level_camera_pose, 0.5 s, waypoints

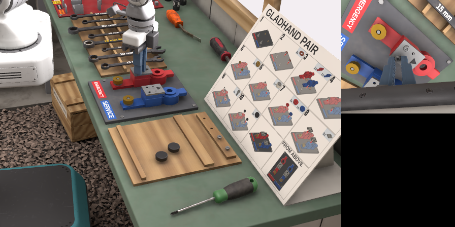R -44 706 1225, 0 100 0, 43 0 90, 10. Base. Camera 775, 3 57 82, 100 -5 0
R489677556500600500543500590010 B500500500

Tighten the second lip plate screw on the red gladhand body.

R488677555501600500599499490000
